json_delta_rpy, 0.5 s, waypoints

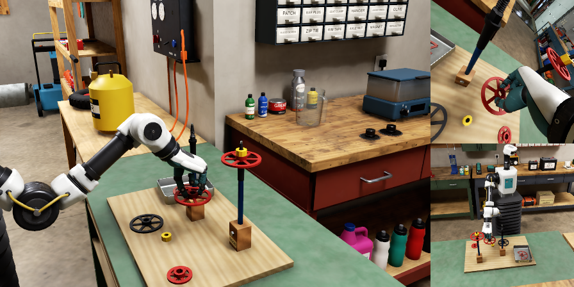R 595 -329 161, 1 0 -100, 96 -28 1, 12, tips 15 29 124, 15 67 125, 6 44 65, -10 41 58, -22 41 53. Base. Camera 129 -1136 650, 52 78 -35, 83 -56 -1

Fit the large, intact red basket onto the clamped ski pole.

{"arm": {"position": {"x": 8.7, "y": 8.7, "z": 122.3}, "rotation": {"roll": 0.0, "pitch": 0.6, "yaw": 0.5}, "grip": 0.00, "thumb": {"thumb_x": -0.2, "thumb_y": 5.3, "thumb_z": -1.2}, "index": {"index_x": 0.0, "index_y": -5.4, "index_z": -1.3}, "middle": {"middle_x": 0.0, "middle_y": 0.2, "middle_z": -1.2}, "ring": {"ring_x": 0.2, "ring_y": 1.6, "ring_z": -1.5}, "little": {"little_x": 0.8, "little_y": 0.7, "little_z": -0.6}}, "base": {"forward": -0.1, "left": -0.2, "turn_left": 0.0}}
